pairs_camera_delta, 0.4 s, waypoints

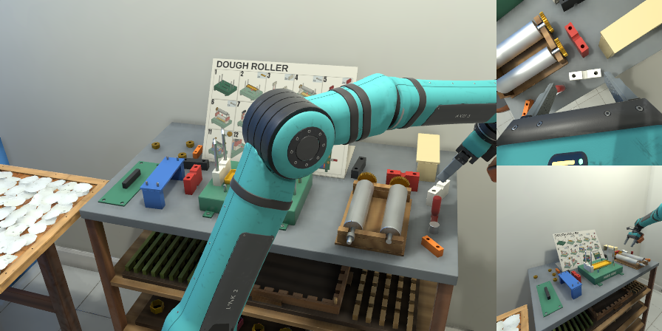R 478 4 1192, -35 61 72, 63 -42 66, 90. Base. Camera 737, -5 -86 -50

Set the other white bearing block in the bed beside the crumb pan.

position x=+6 y=+25 z=+26 rotation rx=+0.1 ry=+4.0 rz=+2.3
